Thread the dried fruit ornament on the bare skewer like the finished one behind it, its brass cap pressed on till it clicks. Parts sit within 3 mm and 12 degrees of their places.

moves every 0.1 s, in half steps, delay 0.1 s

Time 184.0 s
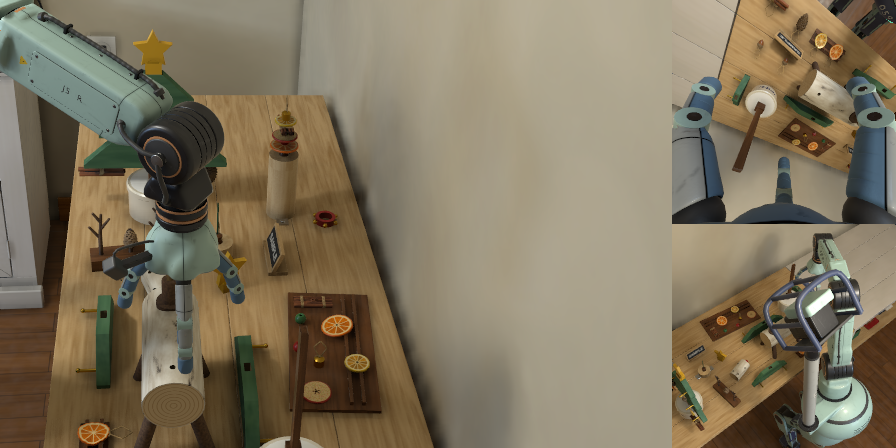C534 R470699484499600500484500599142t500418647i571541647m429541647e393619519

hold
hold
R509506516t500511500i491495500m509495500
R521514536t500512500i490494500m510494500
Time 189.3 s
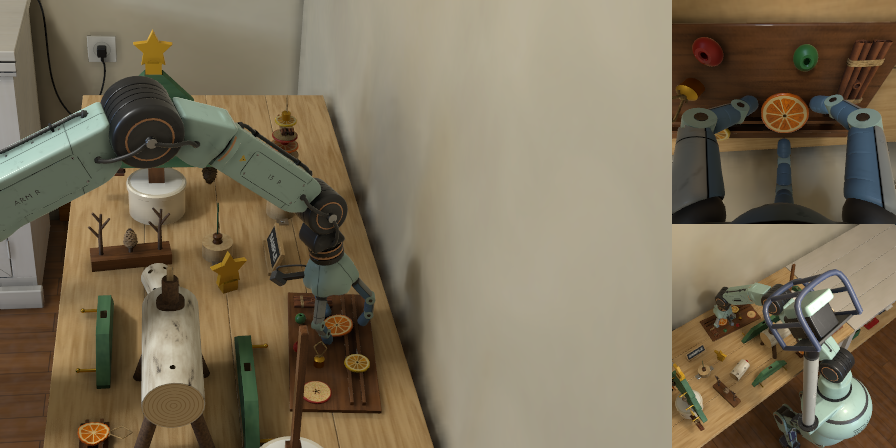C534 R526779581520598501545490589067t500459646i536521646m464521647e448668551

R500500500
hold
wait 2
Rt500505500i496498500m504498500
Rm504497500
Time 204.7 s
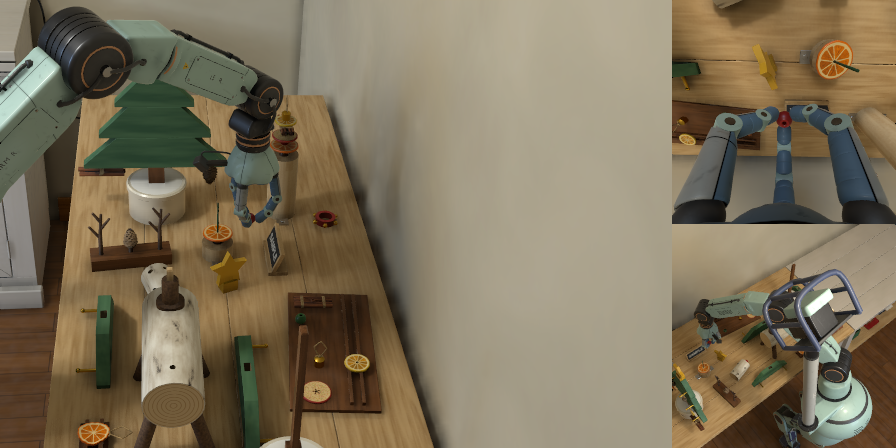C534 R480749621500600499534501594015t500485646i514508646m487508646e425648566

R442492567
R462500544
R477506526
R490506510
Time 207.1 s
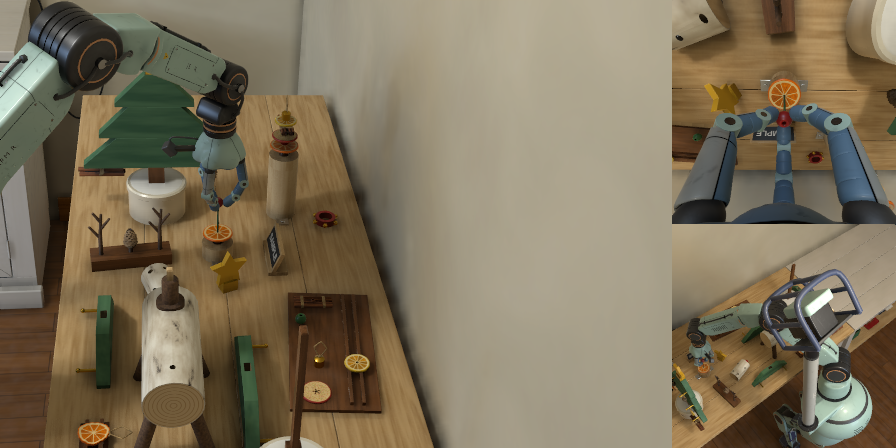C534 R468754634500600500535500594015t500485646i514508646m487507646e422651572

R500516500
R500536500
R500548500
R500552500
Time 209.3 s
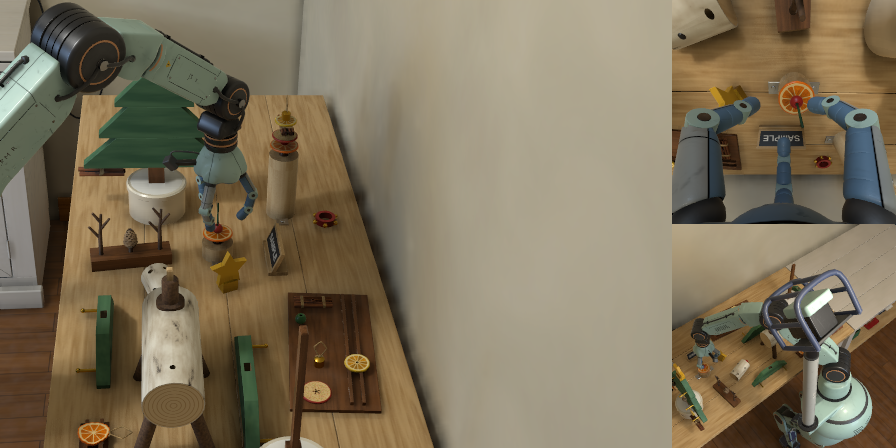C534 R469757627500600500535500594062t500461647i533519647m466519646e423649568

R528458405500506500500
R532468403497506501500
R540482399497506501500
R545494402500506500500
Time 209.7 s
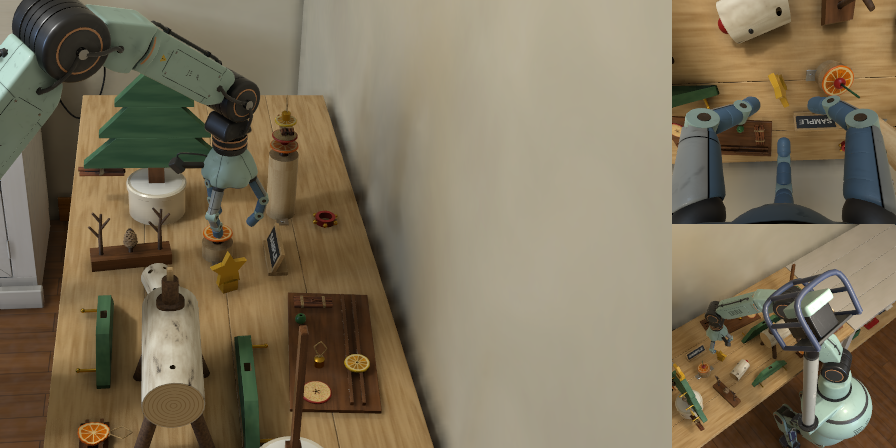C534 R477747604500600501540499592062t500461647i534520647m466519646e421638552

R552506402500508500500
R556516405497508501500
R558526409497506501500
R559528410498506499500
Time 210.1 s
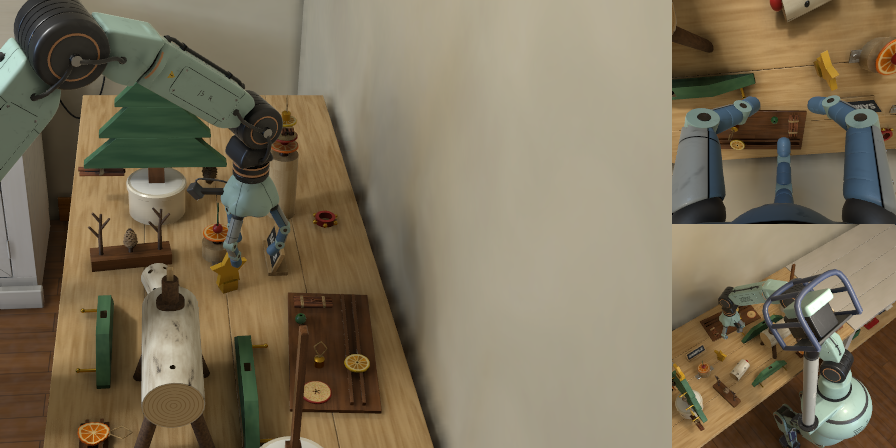C534 R486748586500600501544499590062t500461647i534520647m466519646e424638546

R559528410498508499500
R555528412498508499500
R558530411498506499500
R558530411498506499500
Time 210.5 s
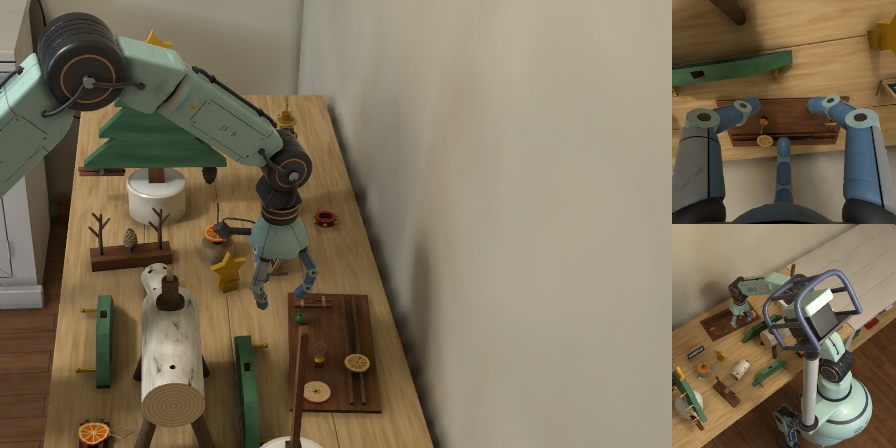C534 R499754566500600500549500587062t500461647i534520647m466519646e432642540

R558532411499508497500
R557536413501508498500
R548542426500506500500
R536546444498506499500
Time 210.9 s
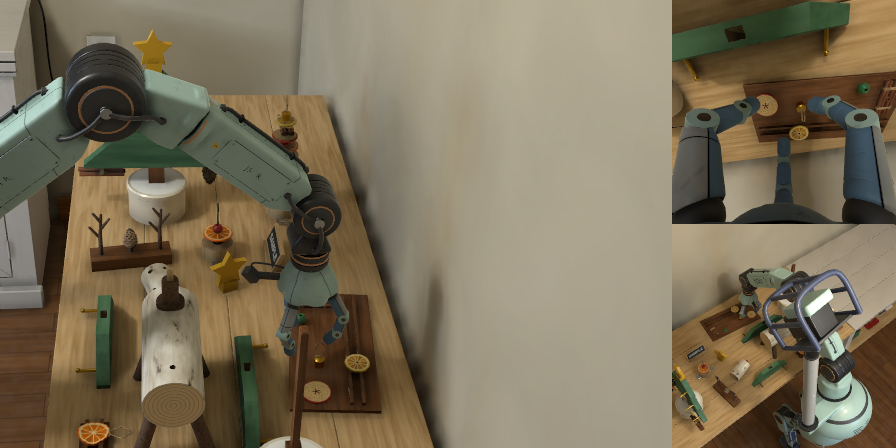C534 R513762545500600501554499584062t500461647i534520647m466519646e443652532

R520538468498506499500
R508526488498506499500
R501516498
hold
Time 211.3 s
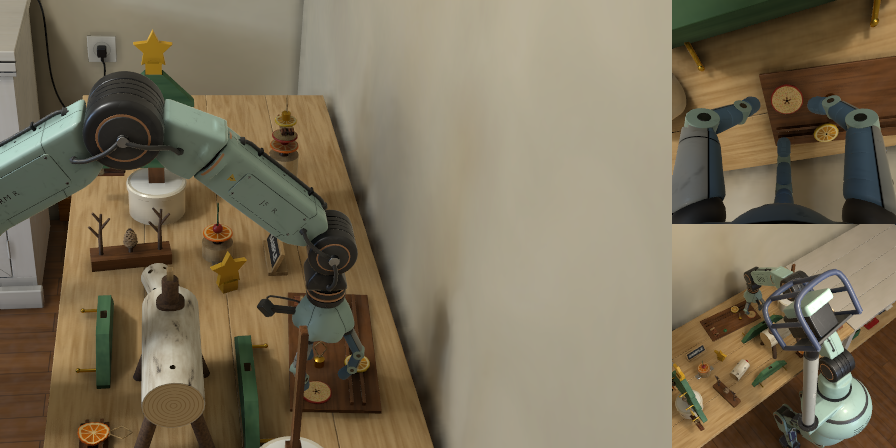C534 R517770539500600500557500582062t500461647i534520647m466519646e446656530

R499502502
hold
hold
hold
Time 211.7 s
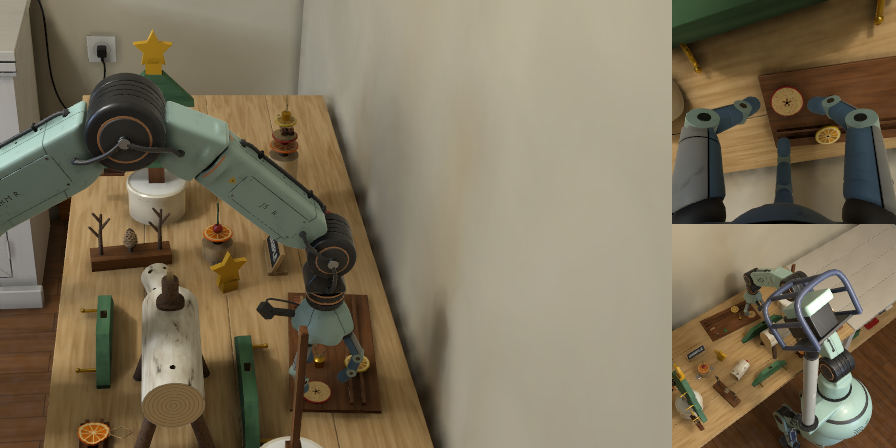C534 R517770539500600500557500582062t500461647i534520647m466519646e446657530

R502510501
R502522504
R501534506
R498540506
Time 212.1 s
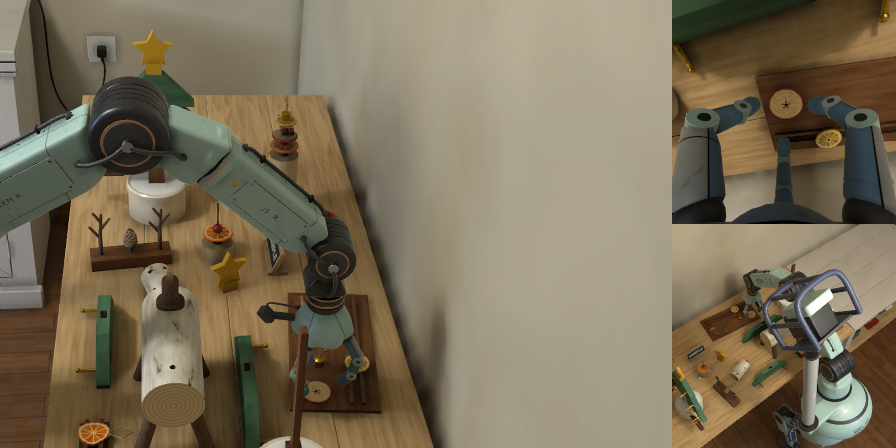C534 R517775540500600500557500582062t500461647i534520647m466519646e448659531

R499536504
R501526503
R500512500
hold
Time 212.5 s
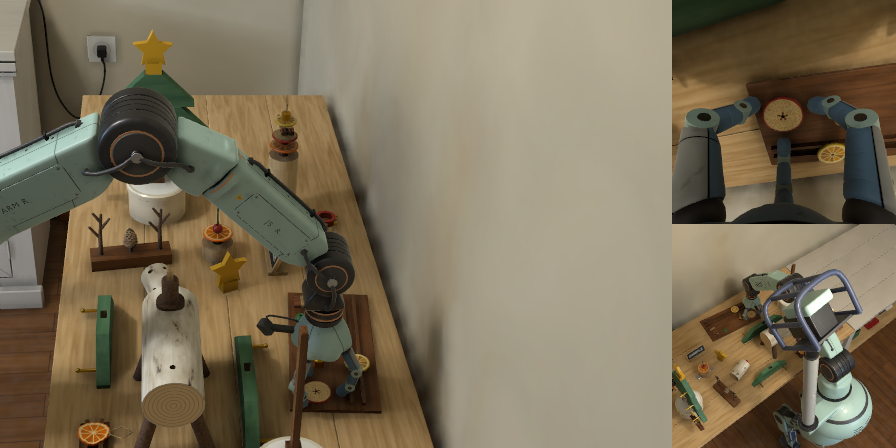C534 R517780540500600500557500582062t500461647i534520647m466519646e450662531

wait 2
Rt500505500i496497500m504498500
hold
Rt500505500m504498500
Rt500505500i496498500m504498500
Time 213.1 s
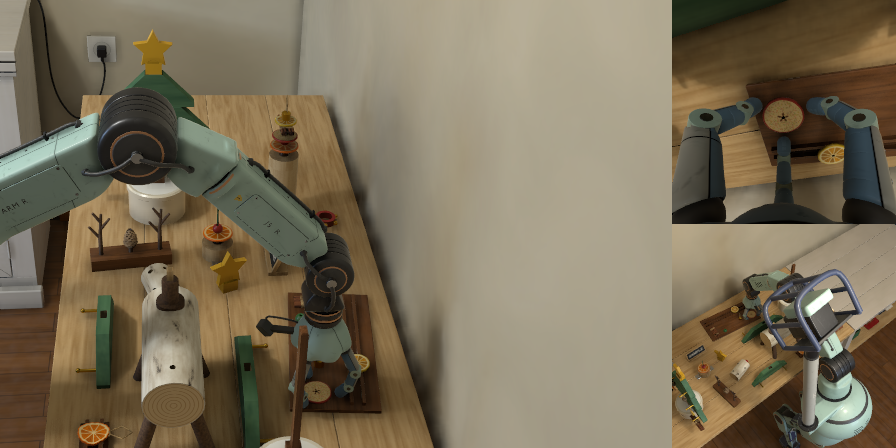C534 R517780540500600500557500582055t500465647i531518646m469518646e450662531

Rt500505500i496498500m504498500
Rt500505500i496498500m504498500
Rt500505500i496498500m504498500
Rt500501500i499499500m501499500
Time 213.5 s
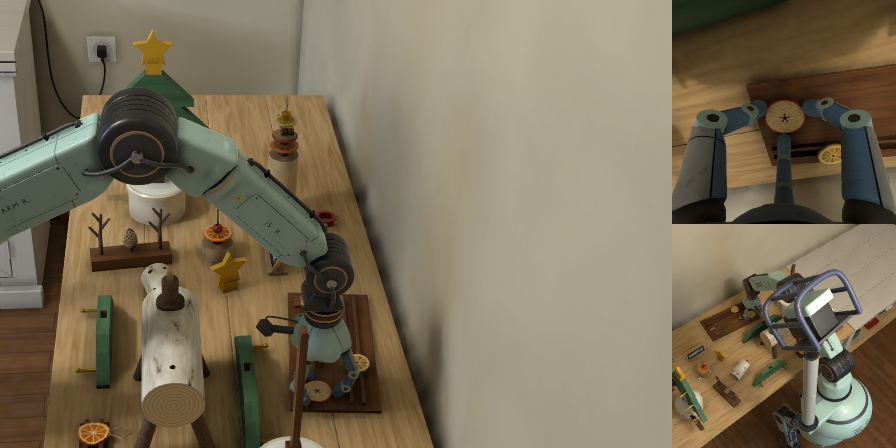C534 R517780540500600500557500582047t500470647i528516647m472516646e450662531

Rt500504498i495497498m505497498
Rt500505498i493496498m507496498
Rt500507498i492495498m507496498
Rt500505499
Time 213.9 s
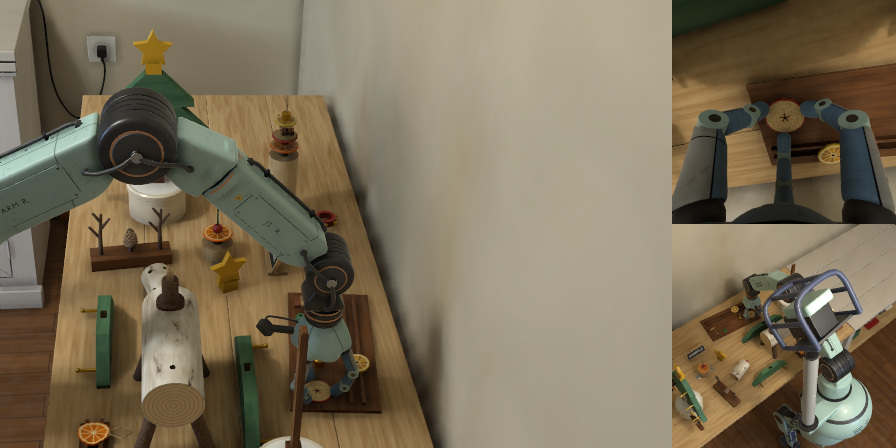C534 R517780540500600500557500582039t500473646i525514646m476514645e450662531

Rt500504499i495497498m505497498
Ri495497498m506497498
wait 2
R500502500
R500496500
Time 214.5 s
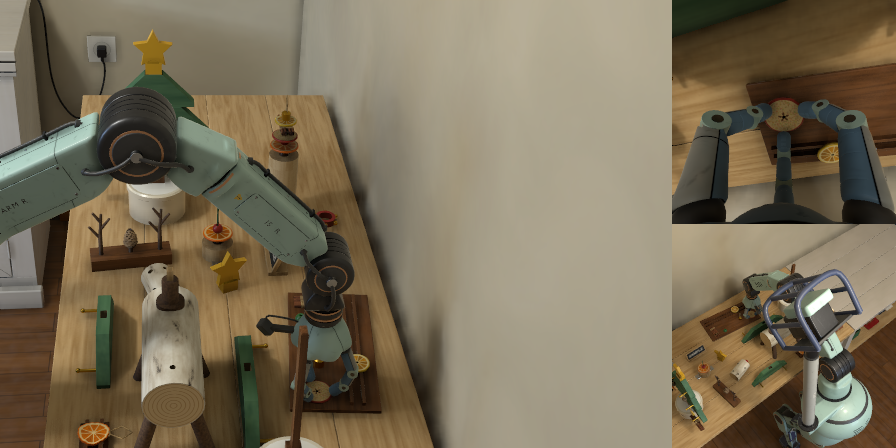C534 R517780540500600500557500582036t500476645i523513645m476513646e450662531

R500480500
R497462505
R491444520
R483432539500498500500
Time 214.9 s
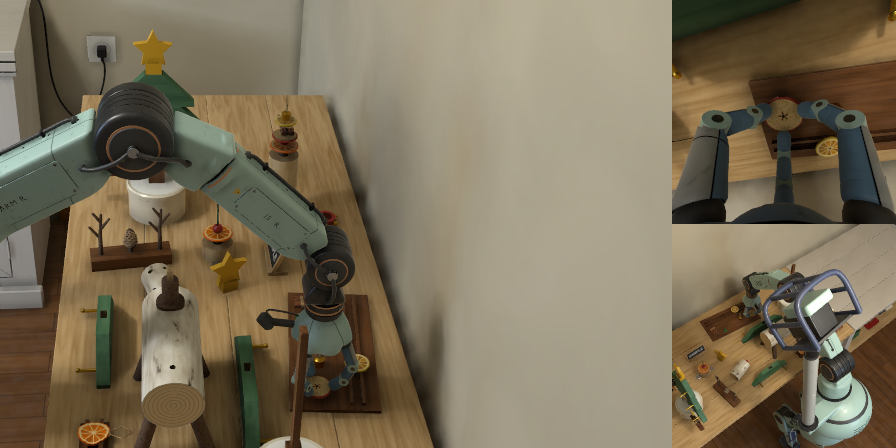C534 R516774541500600500557500582035t500476645i523513645m477513645e447657532

R474426555500496500500
R469428566500496500500
R465432576502496501500
R463438582502496501500
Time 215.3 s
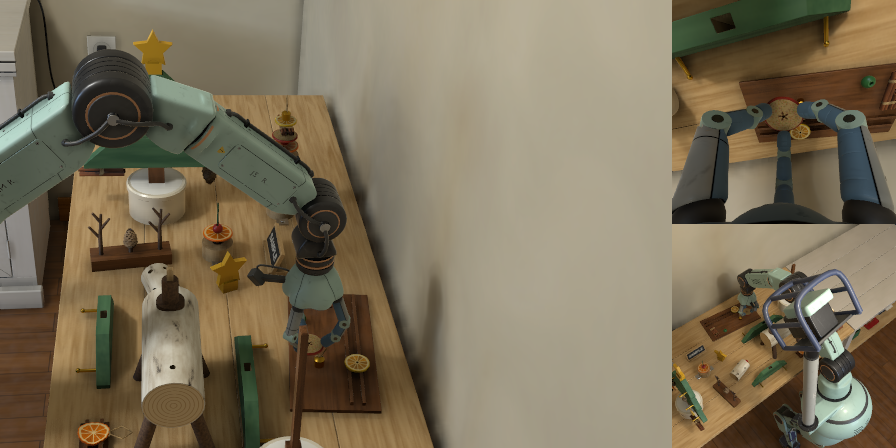C534 R511759554501600500555500583035t500476645i523512645m478513645e438647537

R462448588500496500500
R459458591499496502500
R458468593501494503500
R458478593502494501500
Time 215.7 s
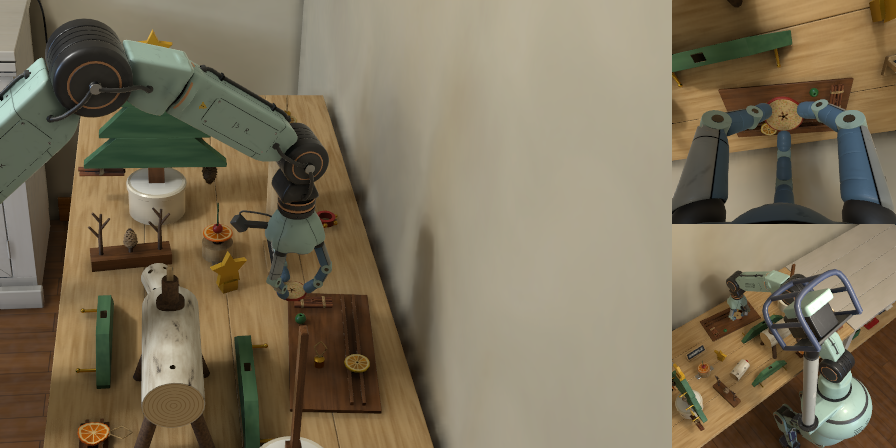C534 R502748573500600499553500585035t500476645i523512645m478513645e431642544

R459488595
R457494599502496501500
R455500598502494501500
R455500598500494500500
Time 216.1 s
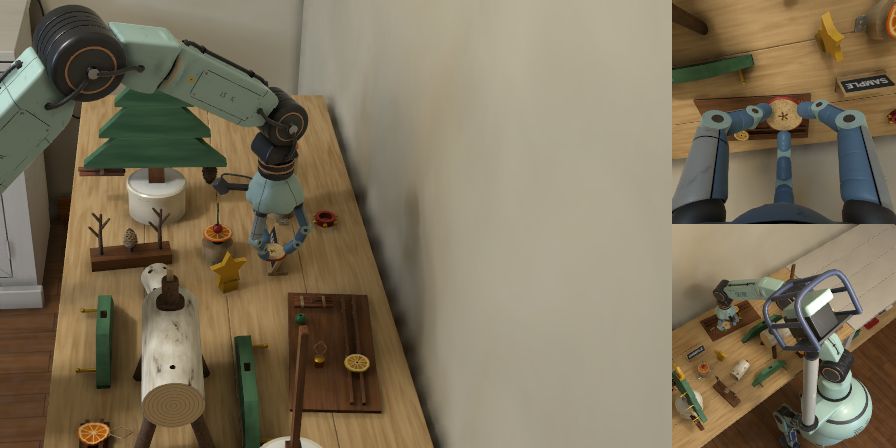C534 R494745591500600500550500586035t500476645i523512645m478513645e428642550

R457500599500496500500
R457502599502496501500
R457502594502494501500
R457502594
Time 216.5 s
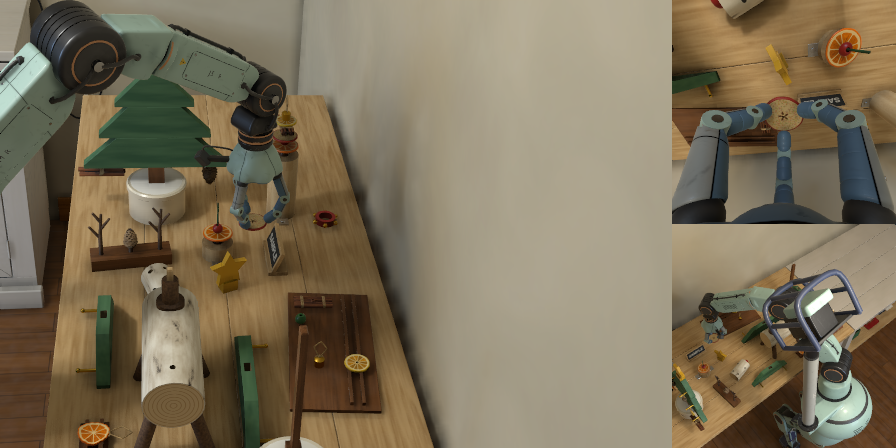C534 R484745613500600500547500588035t500476645i523512645m478513645e426645559

R461504585502496501500
R467506572502496501500
R479510549500496500500
R489510526500496500500
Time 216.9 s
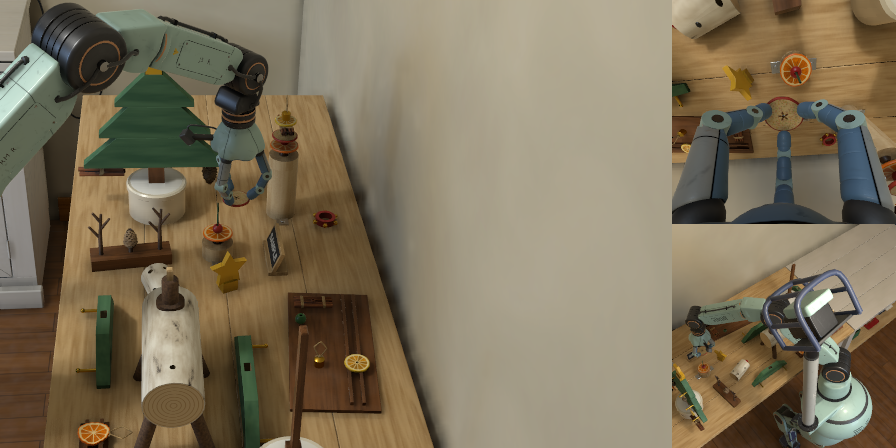C534 R475746632500600500544500590035t500476645i523512645m478513645e424651571

R496508509
hold
R500502500503500499500
hold
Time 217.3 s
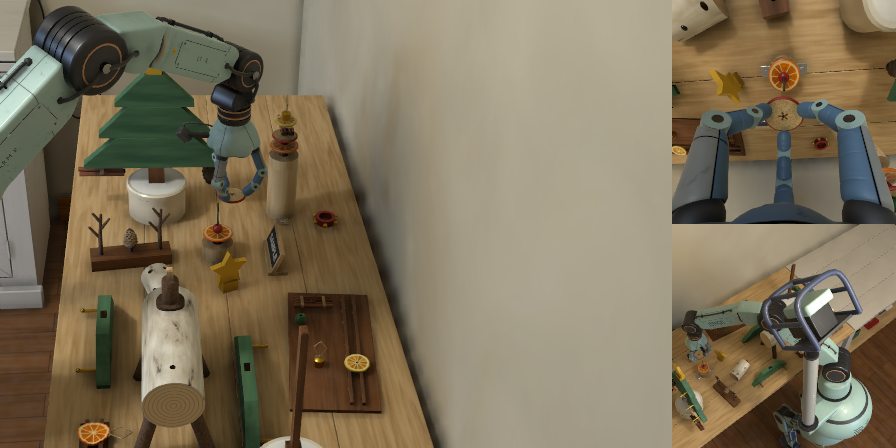C534 R474748634500600500542500591035t500476645i523512645m478513645e424652572

R500500500500500500500
hold
hold
hold
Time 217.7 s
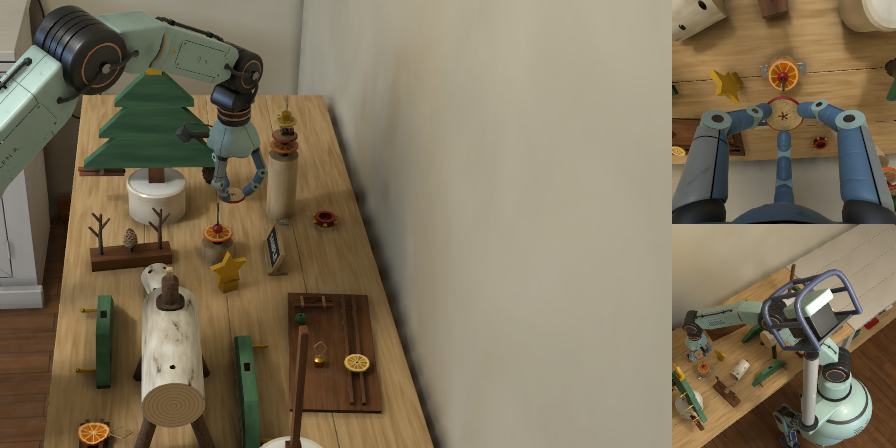C534 R474748635500600500542500591035t500476645i523512645m478513645e424652571

R496502499
R491504499
R489504498
R489502498
R488502499
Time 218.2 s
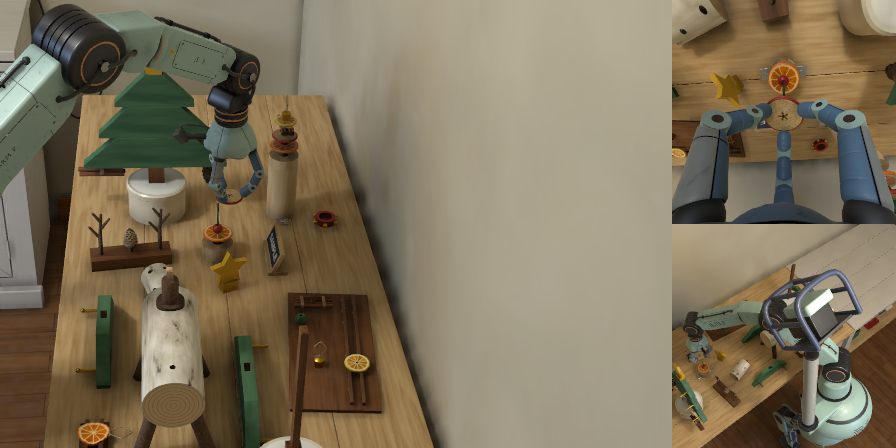C534 R472749634500600500542500591035t500476645i523512645m478513645e423651571

R488502499
R490504500
R489504498
R489504498
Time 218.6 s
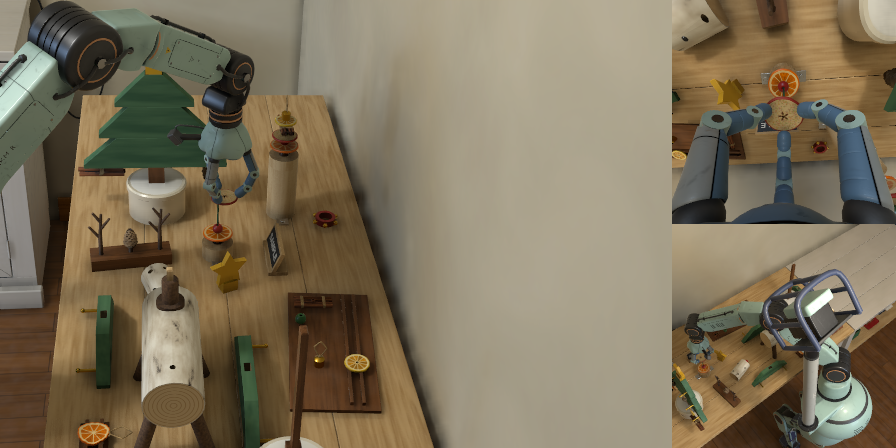C534 R470749634500600500542500591035t500476645i523512645m478513645e422650571

R490504500
R490506500
R493508500
R496508499
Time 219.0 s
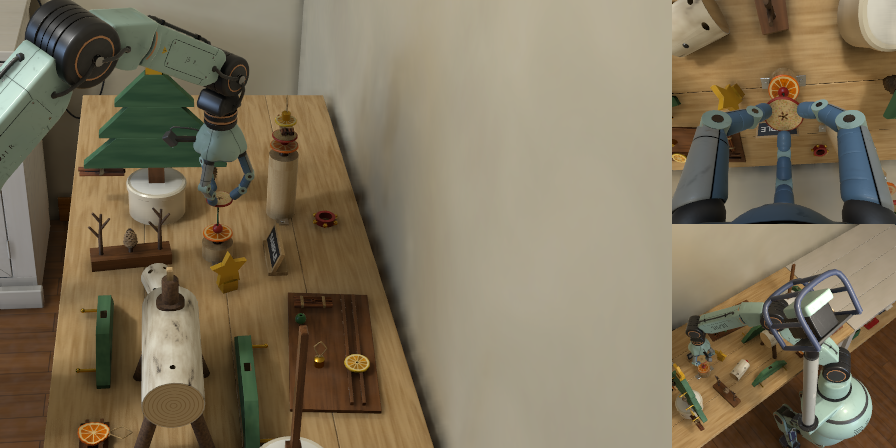C534 R468750634500600500542500591035t500476645i523512645m478513645e421649571

R500510500
R500512500
R500512500
hold
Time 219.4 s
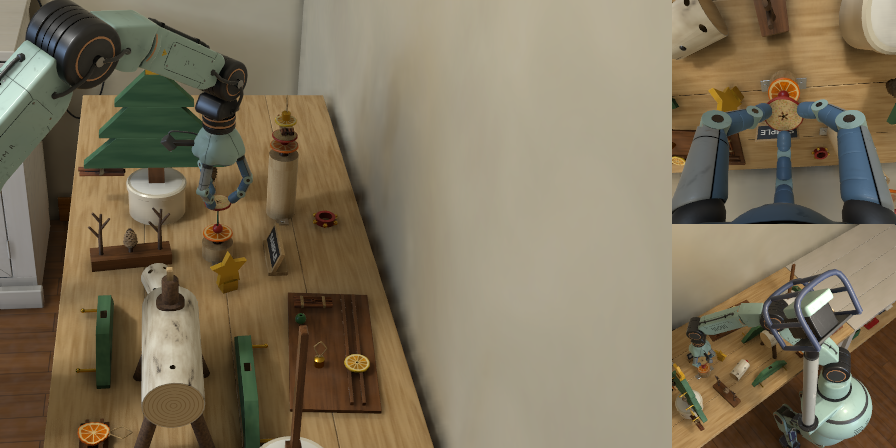C534 R468753634500600500542500591035t500476645i523512645m478513645e421650571

hold
hold
R500512500
R500526500
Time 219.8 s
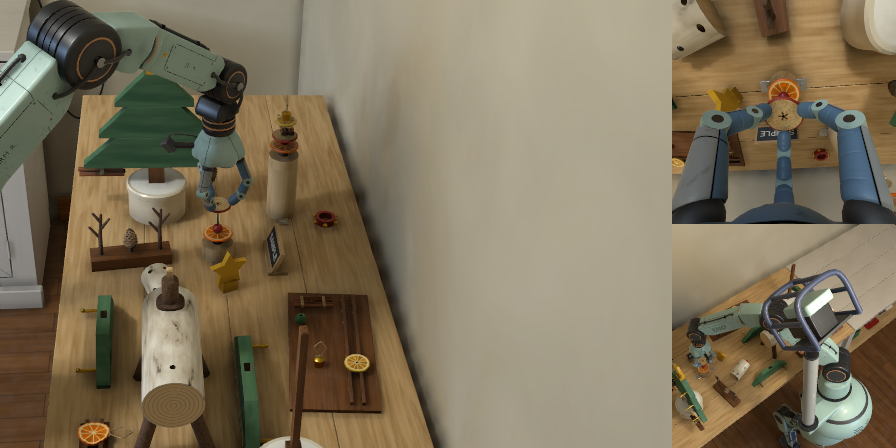C534 R468753634500600500542500591035t500476645i523512645m478513645e422650571

R500538500
R500540500
R500534500
R500524500
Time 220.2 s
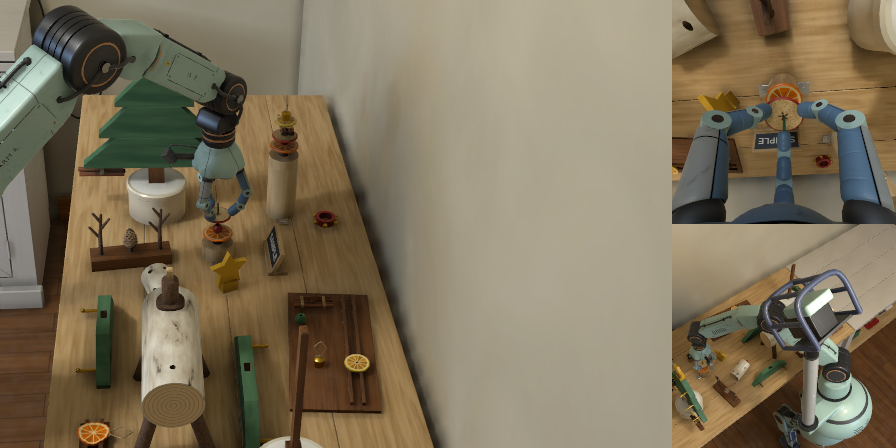C534 R467761634500600500542500591035t500476645i523512645m478513645e423654574

R500512500
R500504500
hold
hold
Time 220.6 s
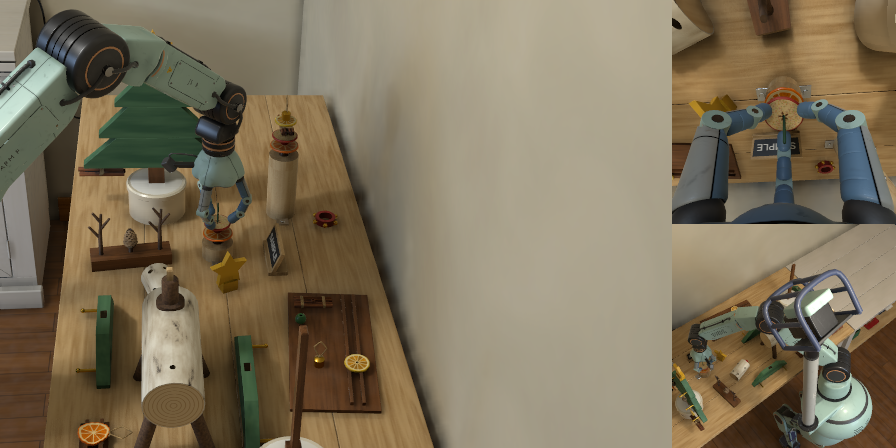C534 R468764634500600500542500591035t500476645i523512645m478513645e424654574

hold
R500502500t500499500i499500500m501499500
Rt500491501i505504501m494503501
Rt500487501i510507501m490506501
R500496500t500488501m489506501
R503490499i507504501
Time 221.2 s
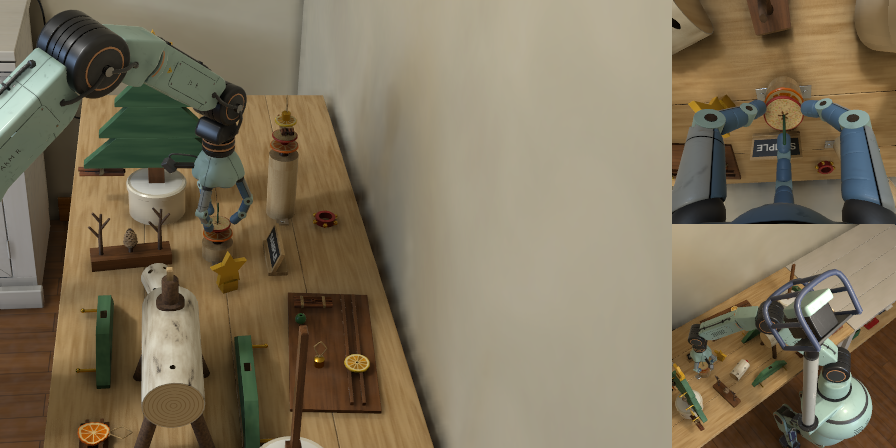C534 R468764634500600500542500591050t500466646i528517646m472516646e424655574

R508476496
R517464490m499501500
R536450479
R558444465
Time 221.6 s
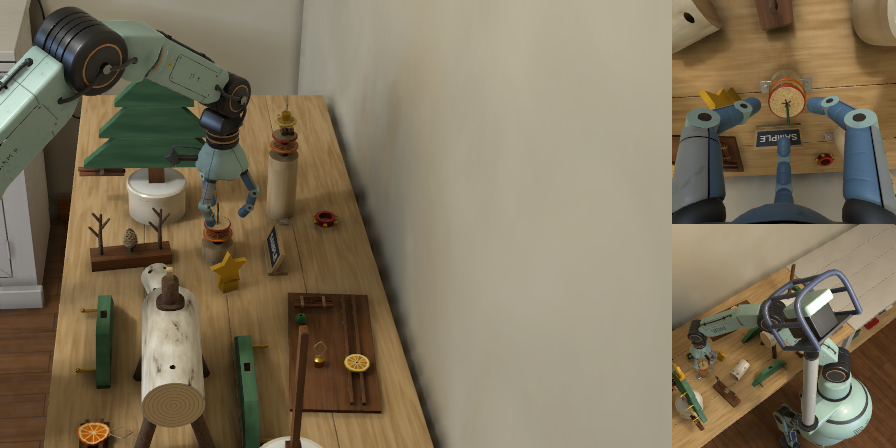C534 R470758632500600500542500591060t500462646i533519647m467519646e424653572

R574452449500502500500
R578470435
R576494424
R569518417498502499500
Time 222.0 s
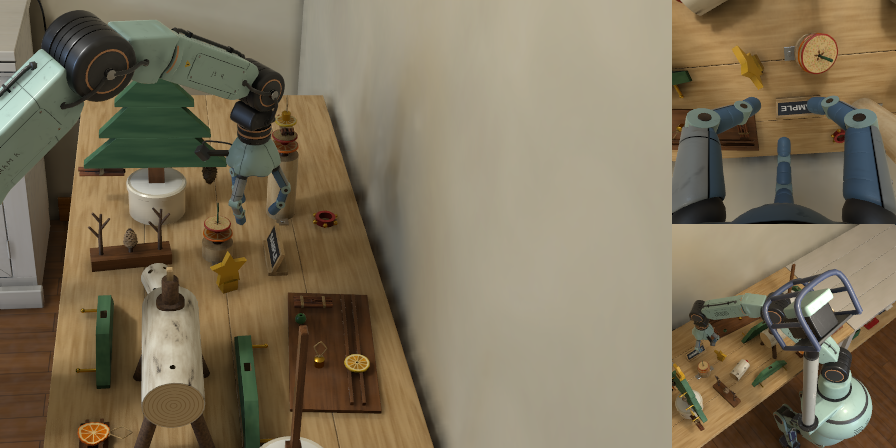C534 R488749618500600501543499590060t500462646i533519647m467519646e429651564

R560536413
R554546411500502500500
R552550414500502500500
R550552416498502499500
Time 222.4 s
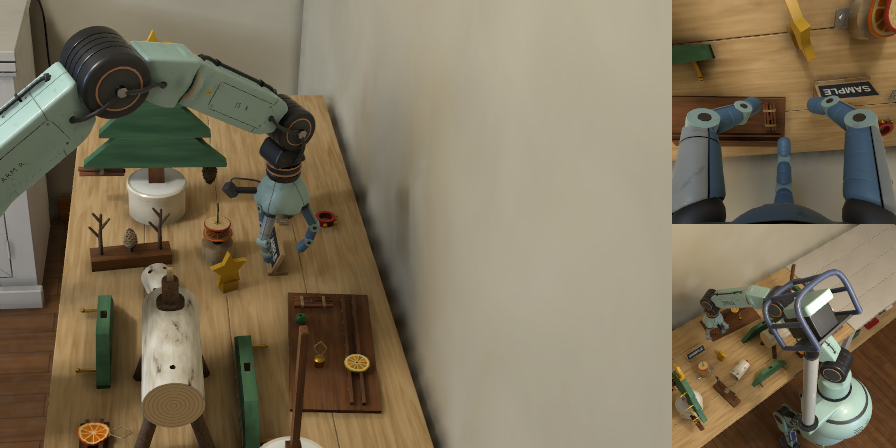C534 R499757601500600501544500590060t500462646i533519647m467519646e435653558

R546550422498502499500
R540544435
R526534455500502500500
R514524476
